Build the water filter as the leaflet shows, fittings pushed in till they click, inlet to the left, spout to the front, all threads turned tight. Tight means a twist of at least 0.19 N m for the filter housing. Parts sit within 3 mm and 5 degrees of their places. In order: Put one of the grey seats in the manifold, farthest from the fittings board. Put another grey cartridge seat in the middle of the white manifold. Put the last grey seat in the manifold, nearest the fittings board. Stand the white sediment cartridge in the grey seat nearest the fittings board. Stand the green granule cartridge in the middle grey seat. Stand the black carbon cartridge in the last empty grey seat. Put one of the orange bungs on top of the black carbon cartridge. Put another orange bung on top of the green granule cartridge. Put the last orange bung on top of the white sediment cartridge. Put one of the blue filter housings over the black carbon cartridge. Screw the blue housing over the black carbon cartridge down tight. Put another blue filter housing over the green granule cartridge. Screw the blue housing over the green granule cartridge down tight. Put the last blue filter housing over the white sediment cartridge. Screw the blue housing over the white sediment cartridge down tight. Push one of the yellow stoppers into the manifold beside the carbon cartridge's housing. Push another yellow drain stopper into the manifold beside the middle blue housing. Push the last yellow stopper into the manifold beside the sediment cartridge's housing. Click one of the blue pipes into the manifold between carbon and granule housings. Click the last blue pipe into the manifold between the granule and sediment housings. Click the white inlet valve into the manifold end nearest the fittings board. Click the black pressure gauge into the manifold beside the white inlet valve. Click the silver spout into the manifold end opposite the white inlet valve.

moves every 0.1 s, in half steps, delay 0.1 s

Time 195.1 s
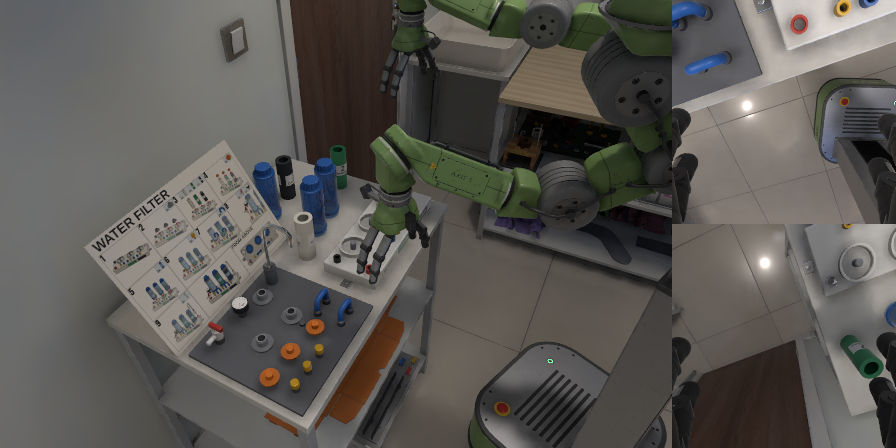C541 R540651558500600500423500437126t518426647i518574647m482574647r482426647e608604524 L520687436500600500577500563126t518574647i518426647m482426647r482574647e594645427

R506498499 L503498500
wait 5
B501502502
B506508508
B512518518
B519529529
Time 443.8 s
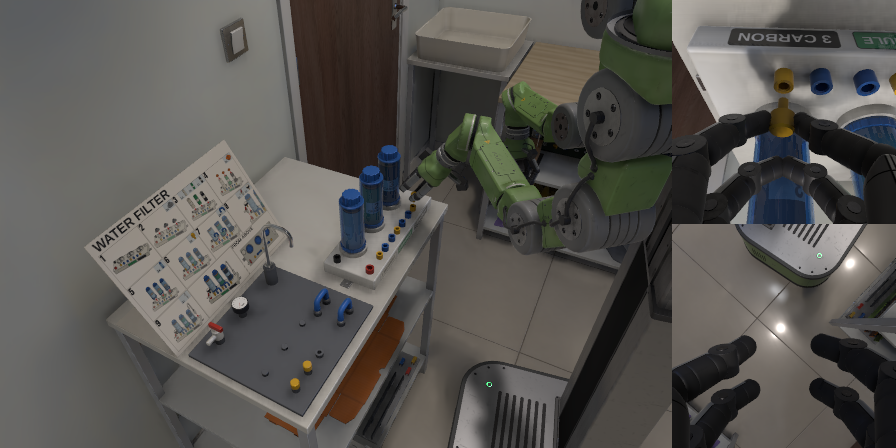C541 R618730544507596475403500476038t518473647i518527646m482527647r482473647e623646486 L538705513450582528450499413010t518512645i518485646m482495645r482504645e583655419

hold
hold
hold
L500502497500500497500
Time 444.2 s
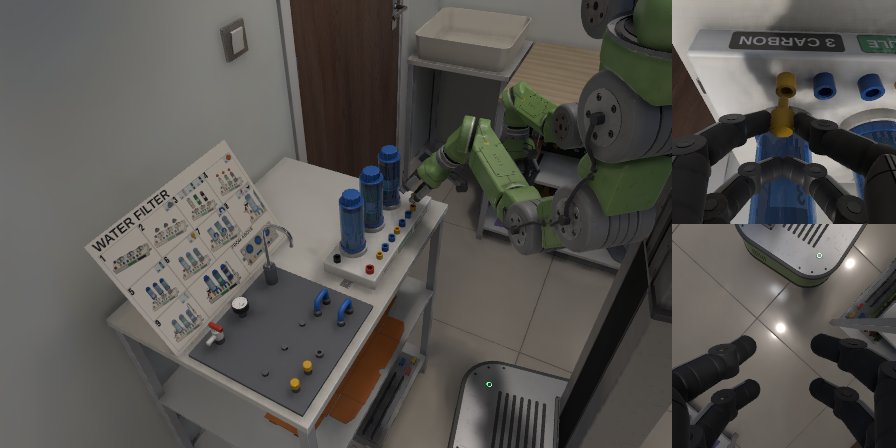C541 R618730543507596475403500476038t518473647i518527646m482527647r482473647e623646486 L537706513450582529450500413010t518512645i518485646m482495645r482504645e583655419

L499504494501500493500
L498506493502500491500
L499508494
L501510496
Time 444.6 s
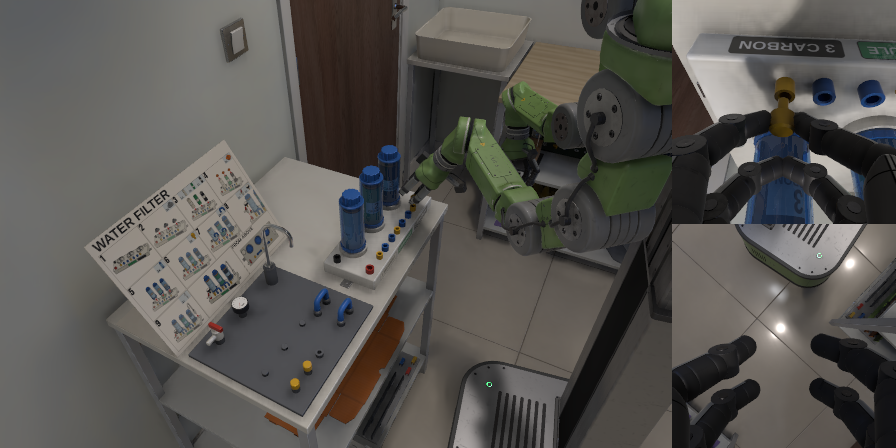C541 R618730543507596475403500476038t518473647i518527646m482527647r482473647e623646486 L537707512454584529450503413010t518512645i518485646m482495645r482504645e583655418

L501512498
L501512498
L502512497
L502510497
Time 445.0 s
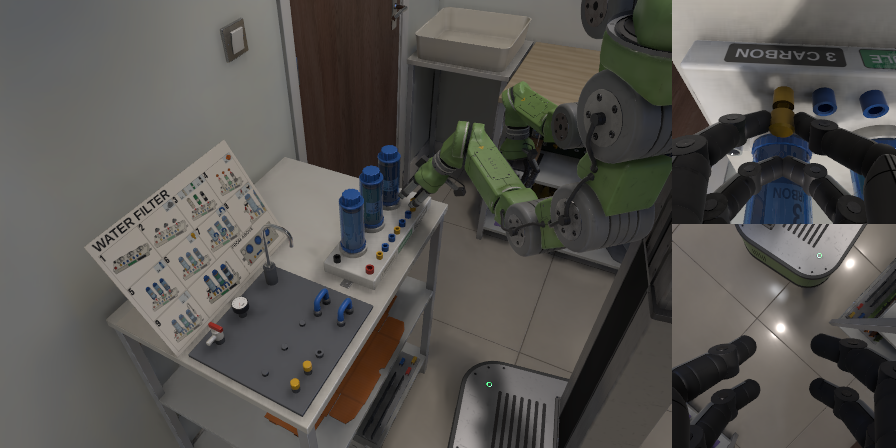C541 R618730543507596475403500476038t518473647i518527646m482527647r482473647e623646486 L537710512454584529450503413010t518512645i518485646m482495645r482504645e583655418

L502510497
L501510498
L502512497
L502516497
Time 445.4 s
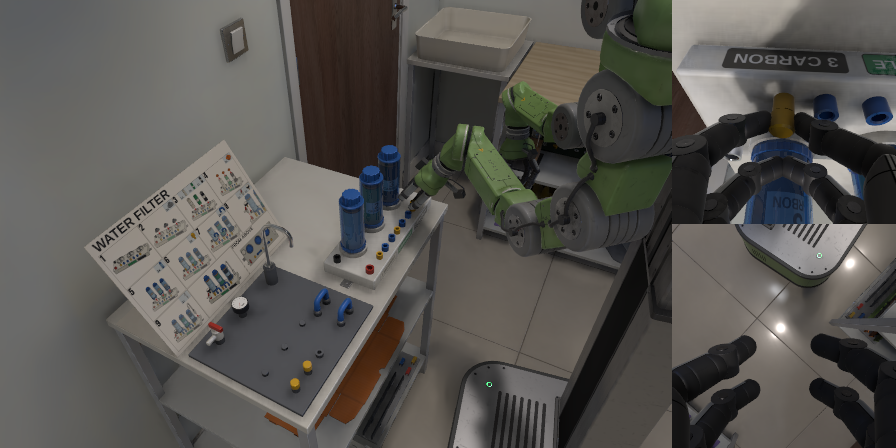C541 R618730543507596475403500476038t518473647i518527646m482527647r482473647e623646486 L537712512454584529450503413010t518512645i518485646m482495645r482504645e583656418

L502520497
L501524496
L501528496
L500500500500500500500
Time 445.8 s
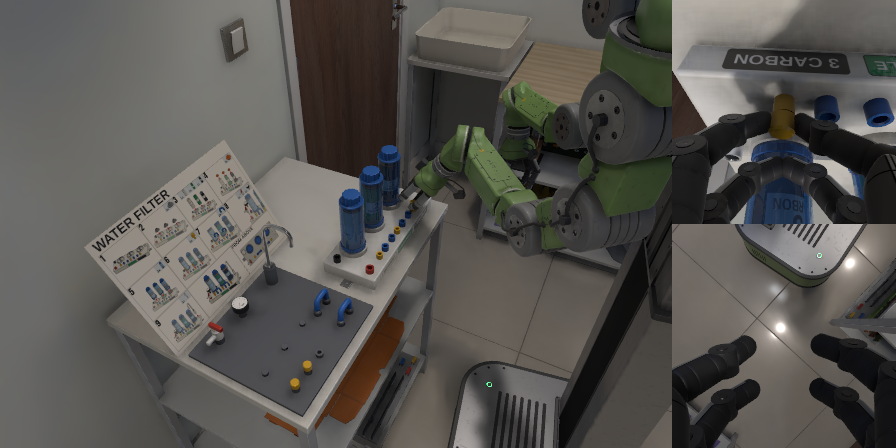C541 R618730543507597475403500476038t518473647i518527646m482527647r482473647e623646486 L537712512454584530450503413010t517512645i518485646m482495645r482504645e583656419

hold
hold
hold
hold
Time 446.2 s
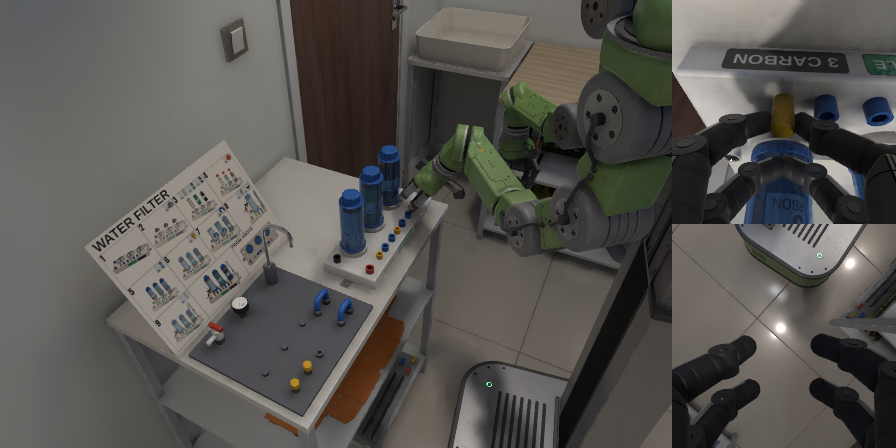C541 R618730543507596475403500476038t518473647i518527646m482527647r482473647e623646486 L537712512454584529450503414010t518512645i518485646m482495645r482504645e583656418

hold
L502498501
L502494501
L502492501
hold
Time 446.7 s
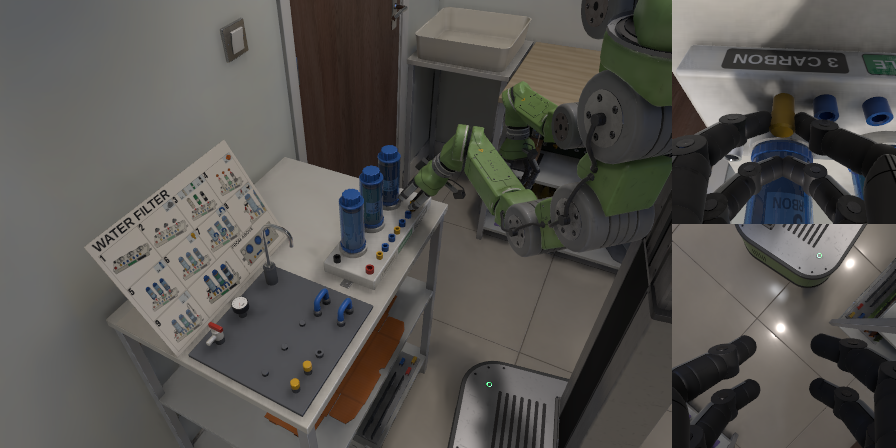C541 R618730543507596475403500476038t518473647i518527646m482527647r482473647e623646486 L537712512454584529450503414010t518512645i518485646m482495645r482504645e583656418

L502490501
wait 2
L502494501t500475486i500537478m500533477r500467476
L502498501t500491496i500514495m500513494r500487494
Lt500501500i500500501m500500501r500500501
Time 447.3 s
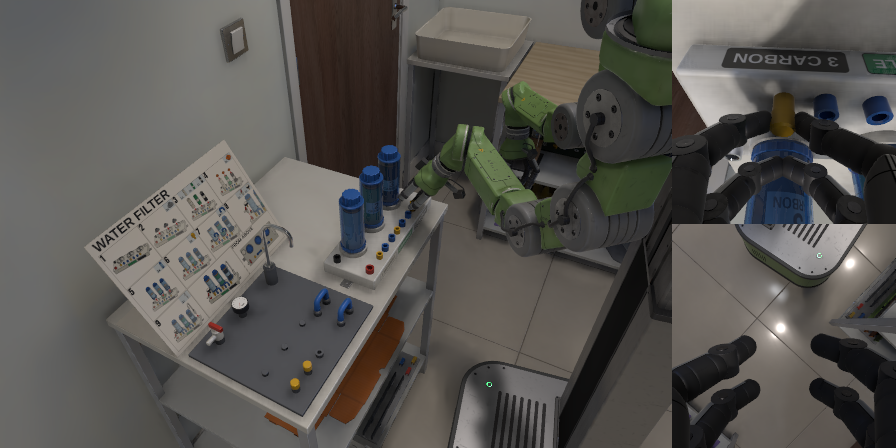C541 R618730543507596475403500476038t518473647i518527646m482527647r482473647e623646486 L537712512454584529450503414011t518512646i518485646m482495645r482504645e583656418

L500498500t500501500i500499500m500499500r500501500
L498488499t500500499i500498499m500499499r500501499
L498474493t500500499i500498500m500499499r500501499
L494462472t500504500i500494500m500493500r500506500
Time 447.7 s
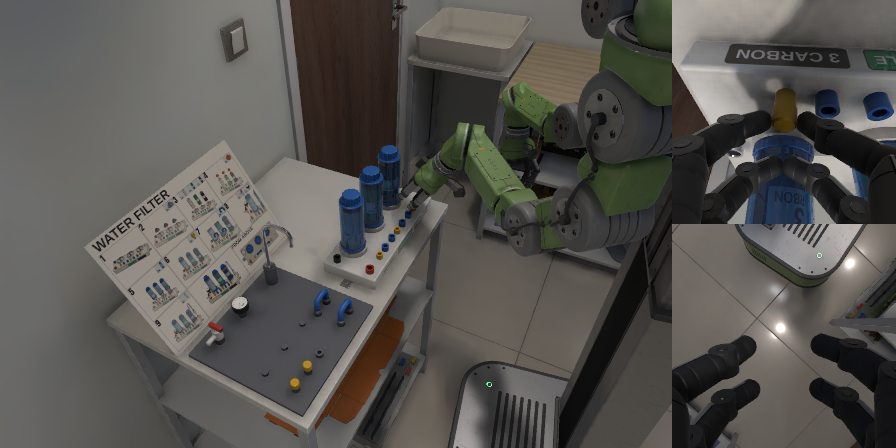C541 R618730543507596475403500476038t518473647i518527646m482527647r482473647e623646486 L537710512454584530450503414016t518516646i518483646m482492645r482507646e583656419

L487460446t500506500i500495500m500490500r500511500
L477466420499500502500t500504501i500498500m500490501r500511501
L468474403t500501501i500501500
L461482395
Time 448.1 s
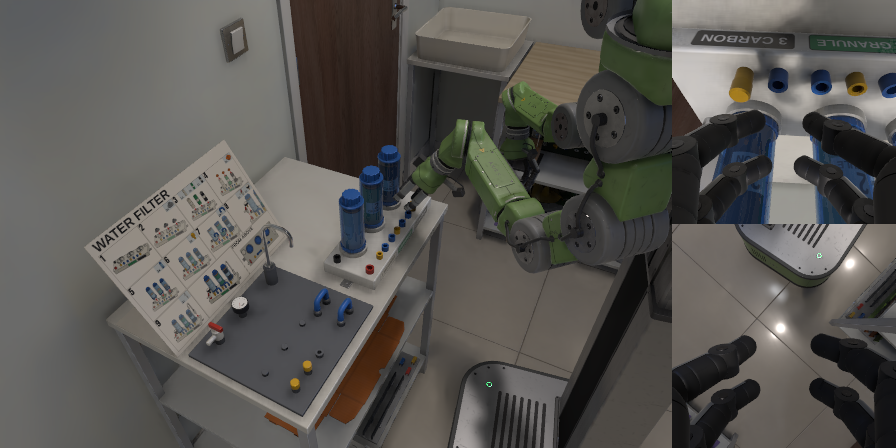C541 R618730543507596474403500476038t518473647i518527646m482527647r482473647e623646486 L533702500454583530450503414025t518520646i518479646m482483646r482517646e583657410

L457488394r500502500
L453496396
L451500397500500503500
L450500399m500499500
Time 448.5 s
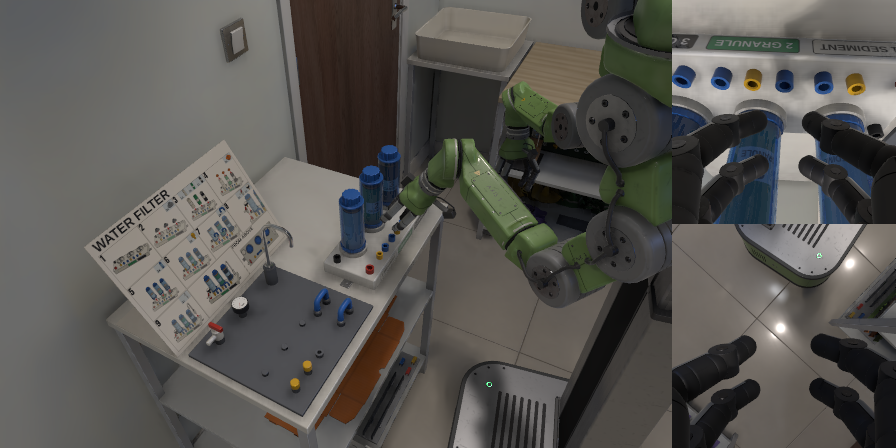C541 R618730543507596474403500476038t518473647i518527646m482527647r482473647e623646486 L522700476454583530449503414023t518520647i518480646m482481646r482520646e588659390

L449500400
L446502401498498503500
L446504401
L445506402
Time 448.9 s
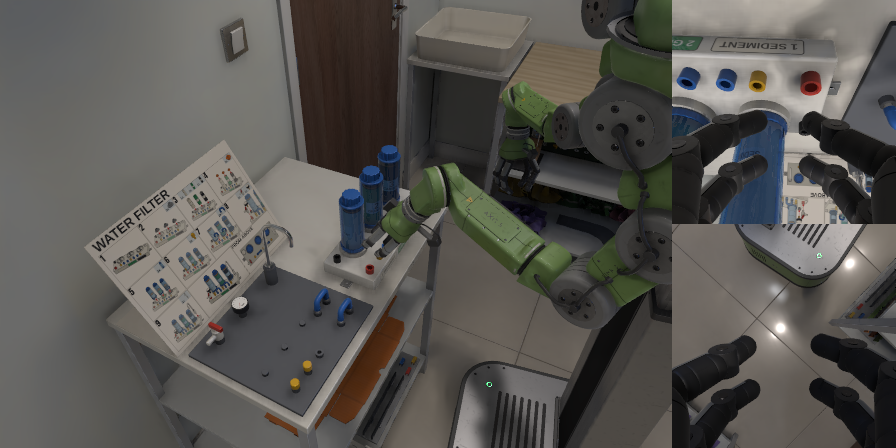C541 R618730543507596475403500476038t518473647i518527646m482527647r482473647e623646486 L512700458453583530449502414023t518520647i518480646m482480646r482520646e593659384

L444506404
L442506405
L441506407
L440508406
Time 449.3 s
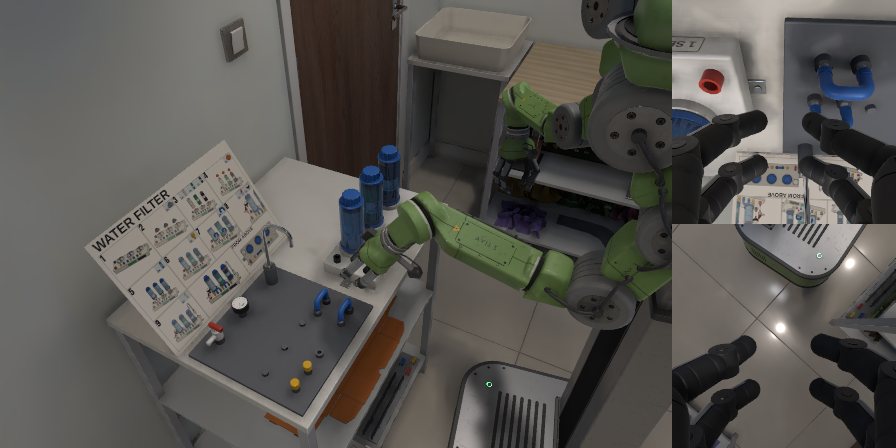C541 R618730543507596475403500476038t518473647i518527646m482527647r482473647e623646486 L499702437453583530449502414023t518520647i518480646m482480646r482520646e597659384

L440510406499500502500
L440510406
L441510407498498503500
L441512407498498503500
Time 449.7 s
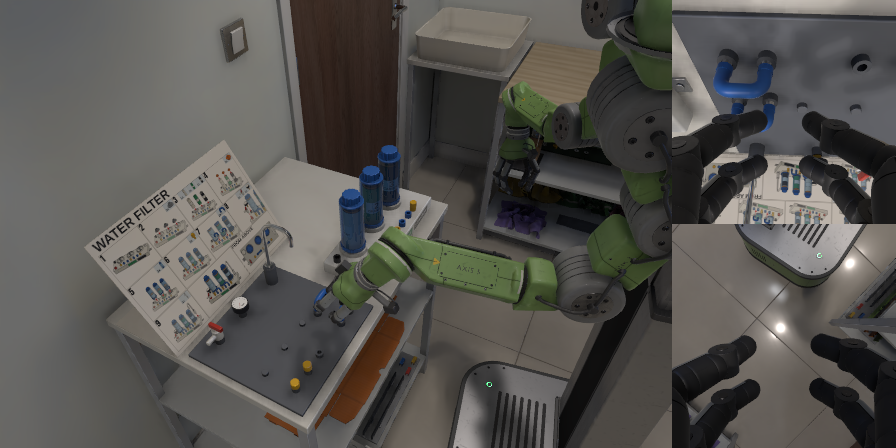C541 R618730543507596475403500476038t518473647i518527646m482527647r482473647e623646486 L486704418452582531449502414023t518520647i518480646m482480646r482520646e593659387

L443514411
L450516422
L462518439
L477518461499500502500
